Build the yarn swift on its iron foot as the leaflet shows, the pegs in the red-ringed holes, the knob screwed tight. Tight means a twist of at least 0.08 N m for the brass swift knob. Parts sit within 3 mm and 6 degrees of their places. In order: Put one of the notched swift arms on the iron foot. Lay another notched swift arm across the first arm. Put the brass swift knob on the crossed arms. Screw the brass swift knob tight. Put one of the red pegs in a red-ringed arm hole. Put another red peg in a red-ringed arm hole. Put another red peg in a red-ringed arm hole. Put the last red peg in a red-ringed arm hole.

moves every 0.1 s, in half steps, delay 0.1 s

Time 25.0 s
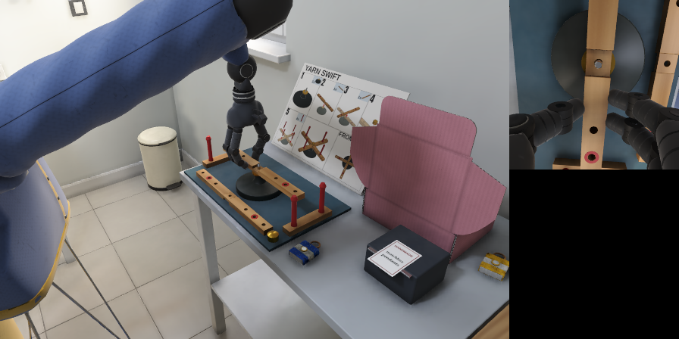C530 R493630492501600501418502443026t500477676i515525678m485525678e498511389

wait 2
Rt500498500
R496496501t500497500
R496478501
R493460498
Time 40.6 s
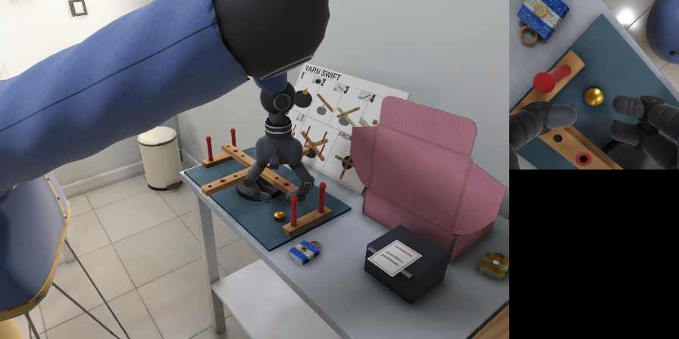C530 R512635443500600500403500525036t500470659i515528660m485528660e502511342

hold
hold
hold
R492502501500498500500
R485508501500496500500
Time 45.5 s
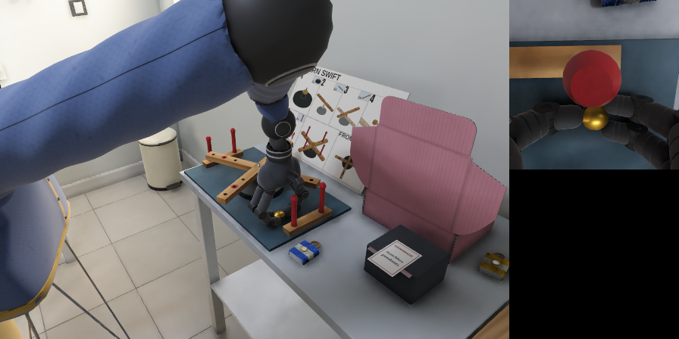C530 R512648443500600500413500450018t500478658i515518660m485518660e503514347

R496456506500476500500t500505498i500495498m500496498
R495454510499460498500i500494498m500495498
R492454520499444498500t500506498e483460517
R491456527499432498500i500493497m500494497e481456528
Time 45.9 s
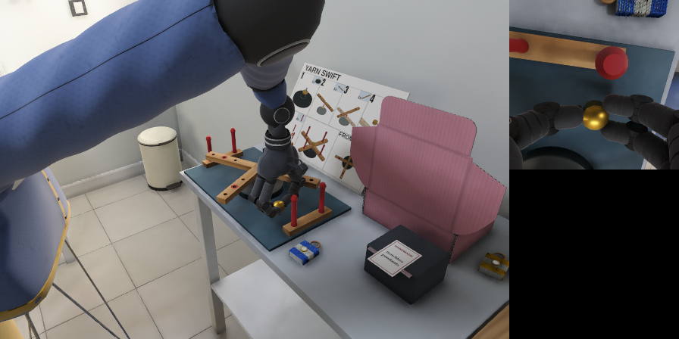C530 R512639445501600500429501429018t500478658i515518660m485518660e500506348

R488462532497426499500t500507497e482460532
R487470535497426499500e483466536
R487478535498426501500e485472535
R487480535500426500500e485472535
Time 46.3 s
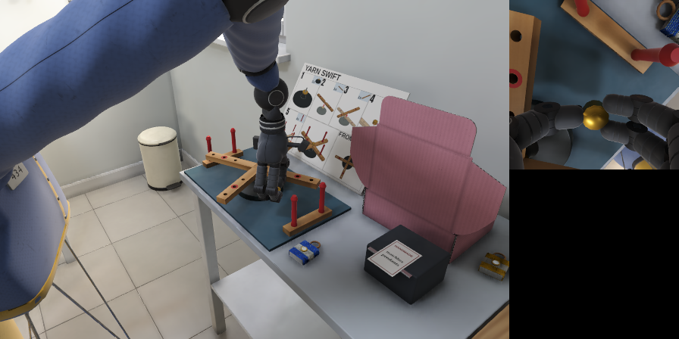C530 R509633452502600499475500403017t500479658i515518660m485518660e496498356

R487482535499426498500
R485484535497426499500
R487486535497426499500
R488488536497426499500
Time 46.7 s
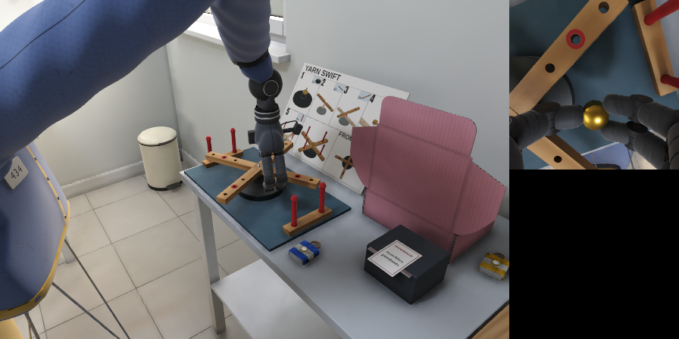C530 R507630459503600499529498404017t500479658i515518660m485518660e492492364

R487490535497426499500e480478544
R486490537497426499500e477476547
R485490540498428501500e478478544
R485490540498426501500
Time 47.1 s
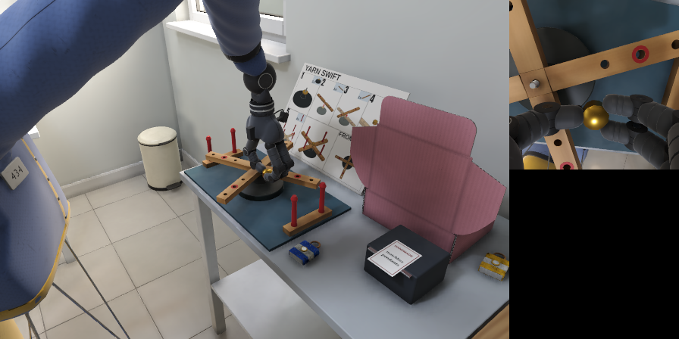C530 R505629467504600499573497432017t500479658i515518660m485518660e487487373

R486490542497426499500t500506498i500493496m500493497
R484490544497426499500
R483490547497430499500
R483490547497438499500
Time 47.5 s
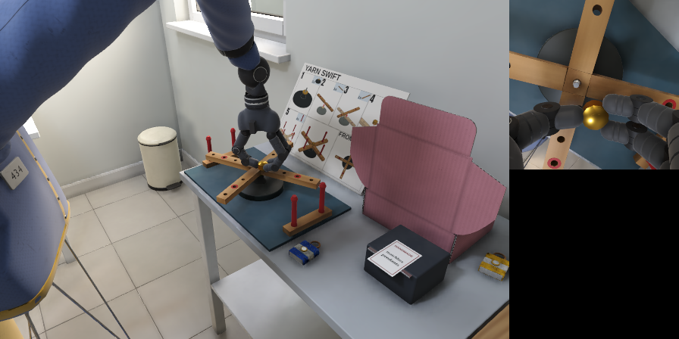C530 R502628476505600499598495479017t500478658i515518660m485518660e482482384

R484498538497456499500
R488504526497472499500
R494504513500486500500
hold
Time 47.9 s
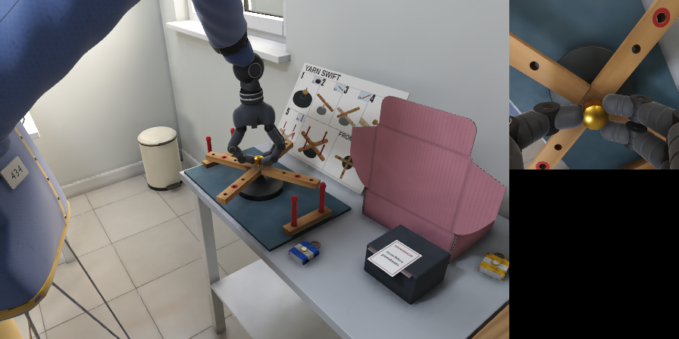C530 R500628481506600499600494503017t500478658i515518660m485518660e479481390

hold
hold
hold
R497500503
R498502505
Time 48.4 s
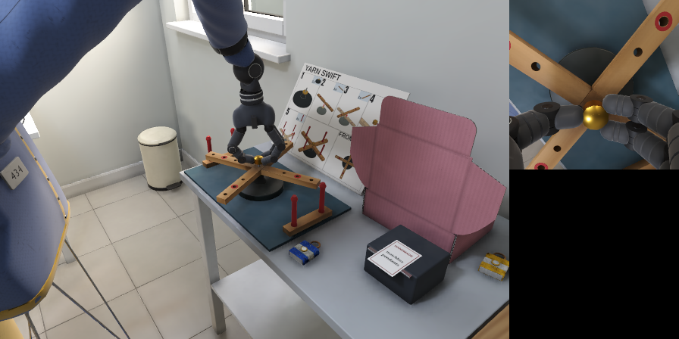C530 R500628481505600499600495503017t500478658i515518660m485518660e480481390

R498504505
R499502503497500499500
R498502501
R496502501
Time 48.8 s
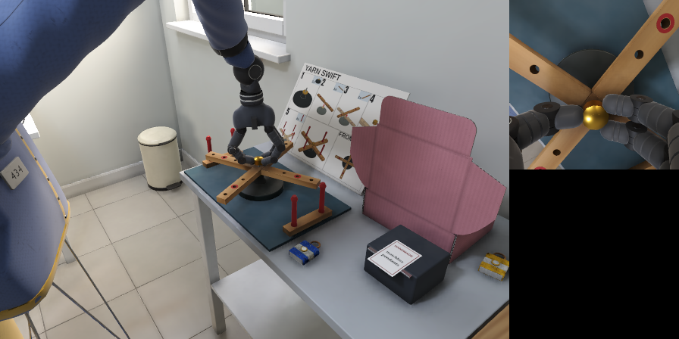C530 R500629482506600498600494503017t500478658i515518660m485518660e479482392

hold
R498504501
hold
hold
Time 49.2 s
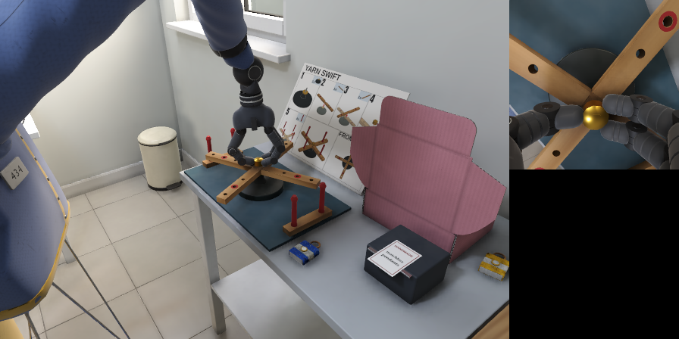C530 R500630482506600498600494503017t500478658i515518660m485518660e480482392

hold
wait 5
R498498501503512508500
R498498501504530511500
R498498501503560509500t500506499i500492496m500493496
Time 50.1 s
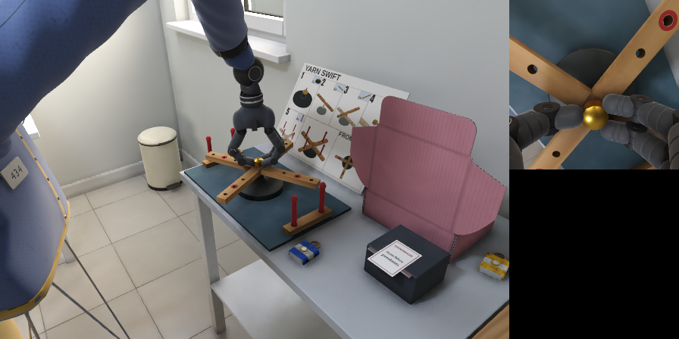C530 R500630482504600499600496500017t500478658i515518660m485518660e481483390

R496500501501586504500
R497500503500602500500
R496500501500606500500e532540482
R496500501500604500500
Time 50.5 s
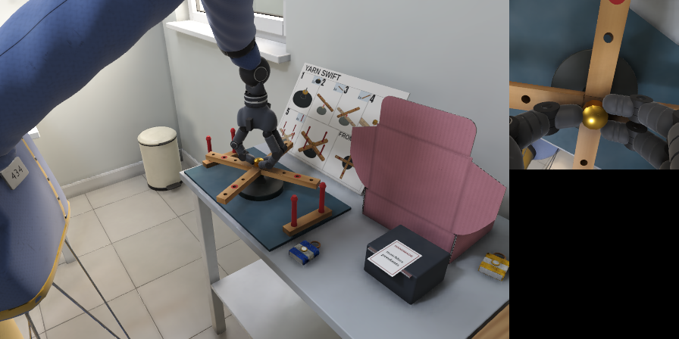C530 R500630482500600500585500447018t500478660i515518660m485518660e488490385

R496500501500604500500
R496500501499604498500
R496500501499604498500e524540491
R494500502500604500500
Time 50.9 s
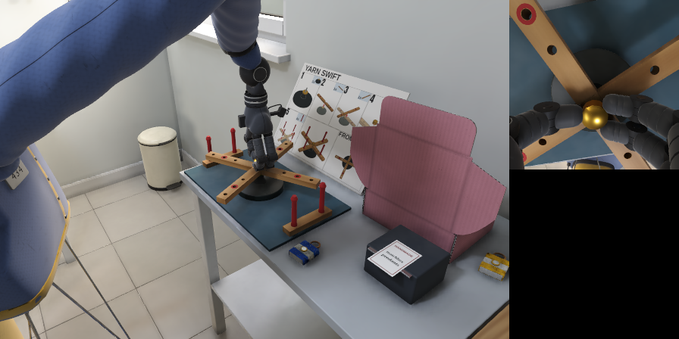C530 R500630482500600500517500401018t500478660i515518660m485518660e494500381

R494500502500604500500
R494500502500604500500e521538494
R494500502499604498500
R495500504499604498500
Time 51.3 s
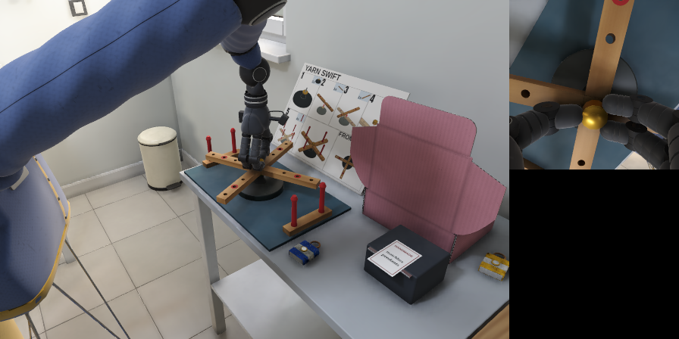C530 R500630481500600500445500417018t500478660i515518660m485517660e498507379

R495500504500604500500e518538496
R495500504500602500500
R495500504499604498500
R495500504499604498500e516536498
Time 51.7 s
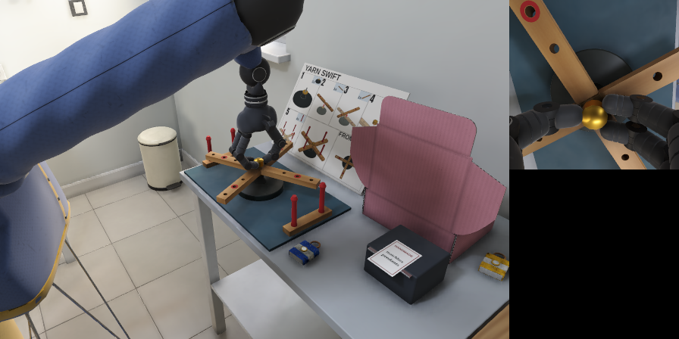C530 R500630481500600500405500468018t500477660i515518660m485517660e501512378

R495500504500604500500
R495500504500604500500
R495500504500604500500e511532500
R495500504499602498500t500507496i500494497m500495497
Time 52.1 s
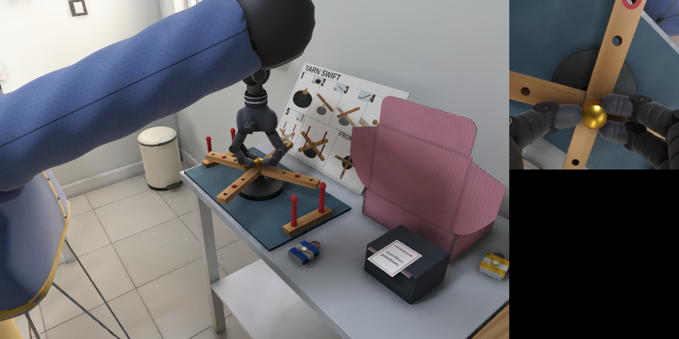C530 R500630481500600500413500550018t500477660i515517660m485517659e505520377

R495500504499598498500
R495500504500596500500
R496498501500594500500e499498503
R496498501500592500500e494484507
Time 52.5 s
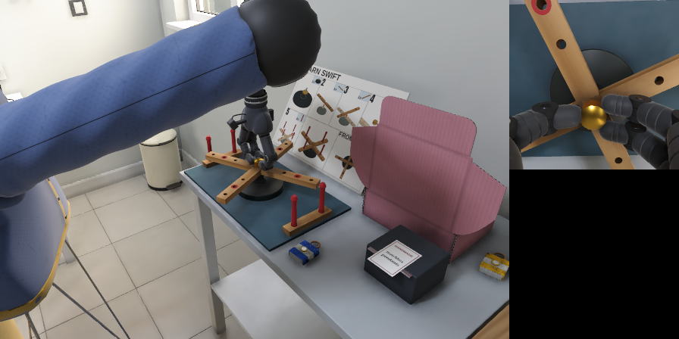C530 R500630482499600500467500594018t500476659i515517659m485517659e506524376

R494498502499594498500
R495500504500596500500e508524499
R494500502500596500500e499498503
R494498502500594500500e494486507
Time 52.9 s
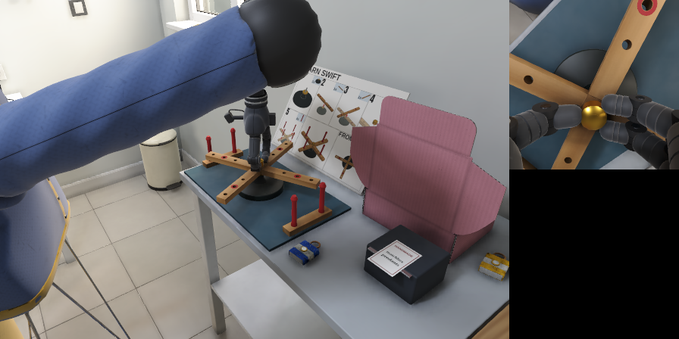C530 R500630482499600500534500594018t500477659i515517659m485517659e506524376

R494498502497588499500e491476505
R495500504500578500500e483458511
R494500502500554500500e482454509
R494498502500526500500
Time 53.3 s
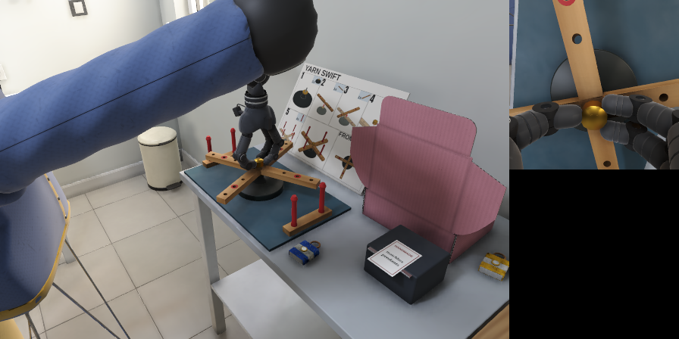C530 R500630481500600500581500558018t500477659i515517659m485517659e503516377

hold
hold
R498498501500500500500
hold
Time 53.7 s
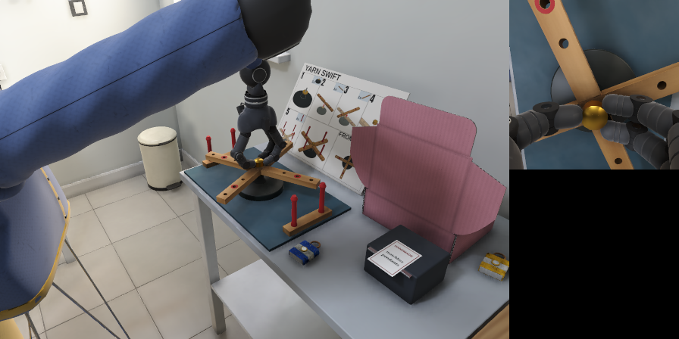C530 R500630481500600501585500553018t500477659i515518660m485518659e503515377

hold
hold
R498498501500500500500
hold
hold
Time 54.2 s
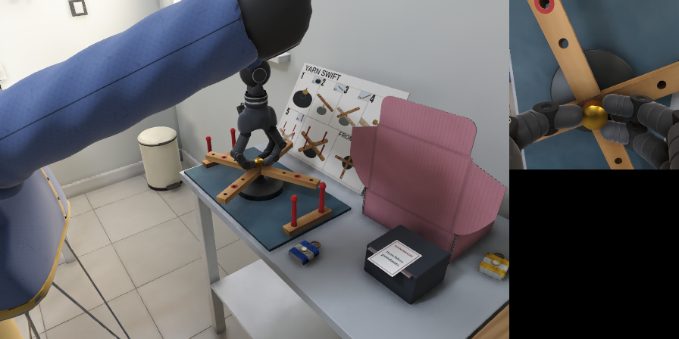C530 R500630481500600501585500552018t500477659i515518660m485518659e503515376

hold
R496498501498498501500
R497498503498496501500t500503499i500497499m500497499
Rt500499500i500501500m500501500
R496496501t500498500i500502500m500502500
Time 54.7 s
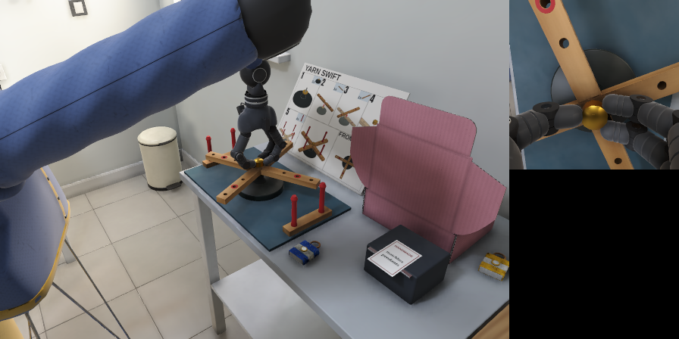C530 R500630481499600500584500554018t500477659i515518660m485518659e503515377

R496496501499498498500t500497500i500503500m500504500
R497498503499494498500t500496500i500504500m500504500
R497498503500476500500t500496499i500506500m500506500
R498498501500454500500t500498499
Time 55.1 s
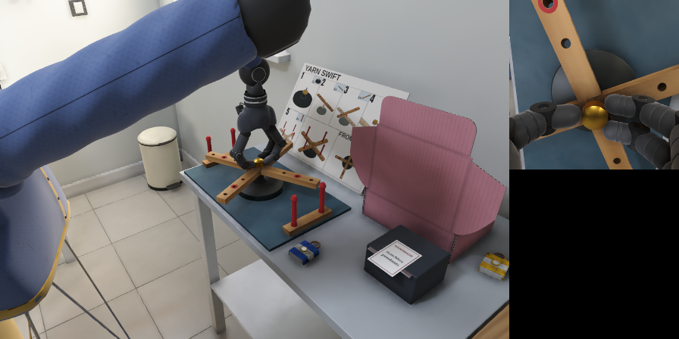C530 R500630482500600500582500557026t500473659i515521660m485522659e502514377

R499498498500428500500i500504500e491480505
R498498501500408500500
R498496501500400500500e485470510
R498496501500398500500
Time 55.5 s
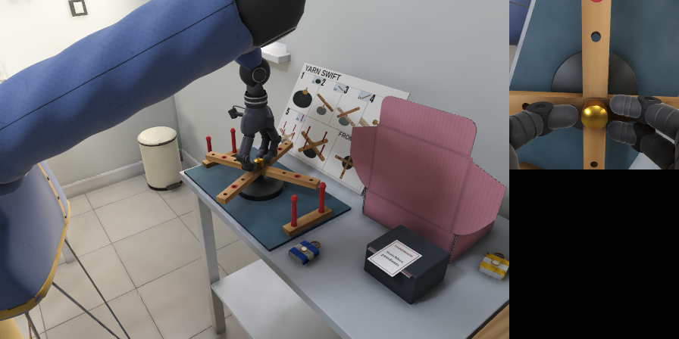C530 R500630482500600500540500592031t500472658i515526660m485525660e500509378

R498498501500398500500e481468513
R499498503500398500500
R498498501500398500500e480468514
R500498500500400500500
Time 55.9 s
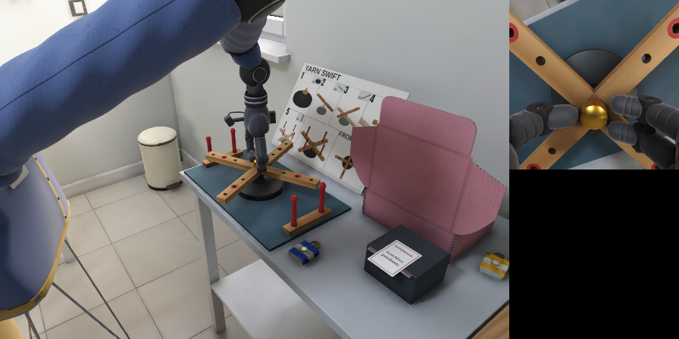C530 R500630482500600500468500595032t500472658i515526660m485526660e496502381

R498496501500398500500e478468517
R499496503500396500500
R498498501500394500500e475466520
R498498501500394500500
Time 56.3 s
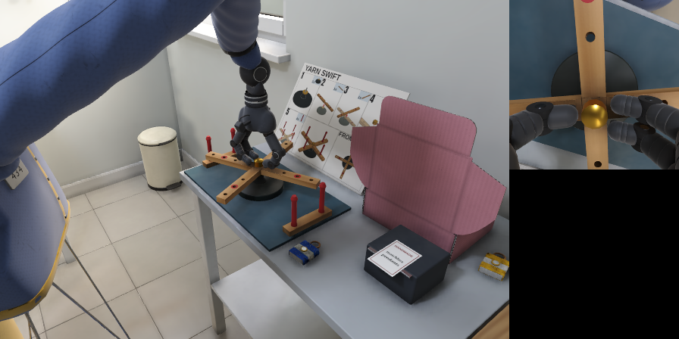C530 R500630482500600500412500548032t500472658i515526660m485526660e490494384

R498498501500394500500
R499496503500394500500e473468521
R499496503500394500500
R497496503500394500500e469466524
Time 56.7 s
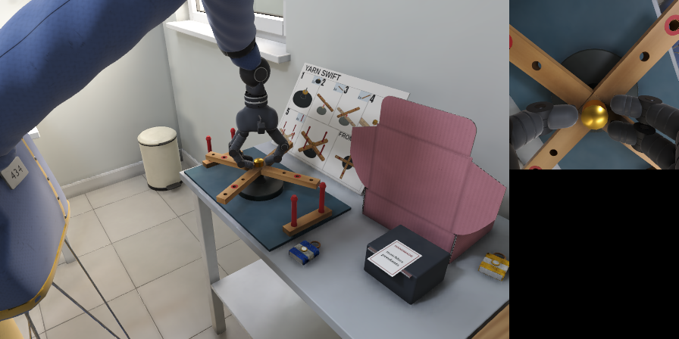C530 R500630482500600500404500473032t500472658i515526660m485526660e484486388

R496498501500394500500
R498498501500394500500e467468525
R498498501500394500500
R496498501500392500500
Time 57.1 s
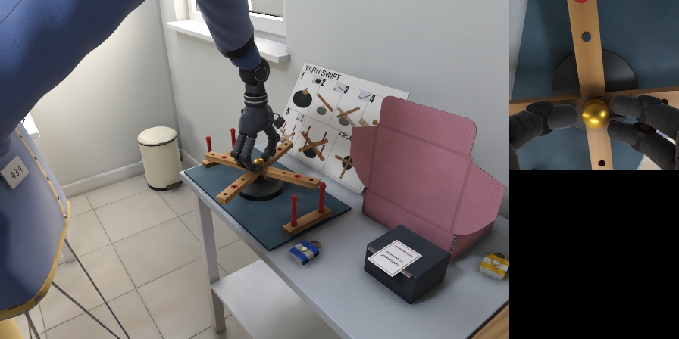C530 R500630482500600500449500414032t500472658i515526660m485526660e477479393

R496496501501394502500e465474526
R497498499501394502500
R497496499500394500500
R496498501500394500500e463476533
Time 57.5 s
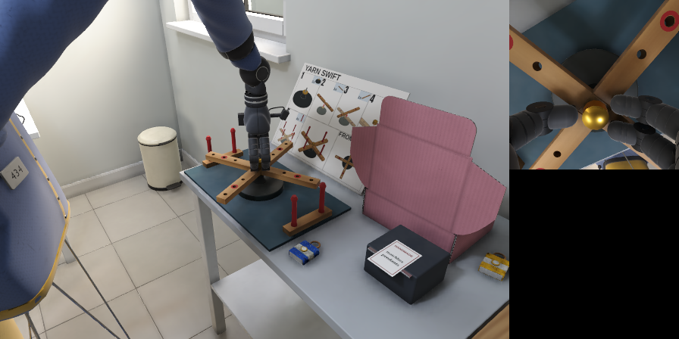C530 R500630482500600500524500403032t500472658i515526660m485526660e469473399

R496498501500392500500
R498498501500392500500
R498496501501390502500e462482535
R498496501501396502500e475488524
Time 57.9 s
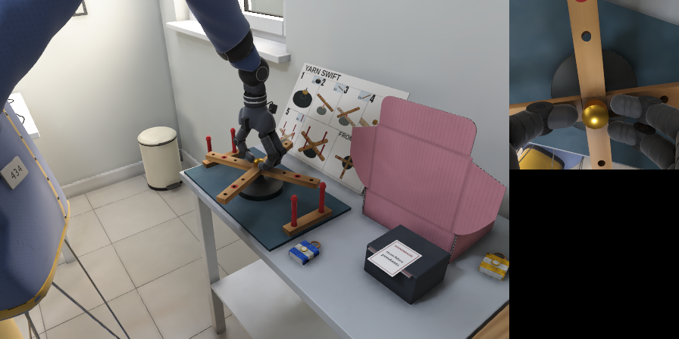C530 R499630482500600500585500448032t500472658i515526660m485526660e460468406

R497498499500410500500e508506497
R497498499502436499500e530516476
R500498500500468500500
R498498501
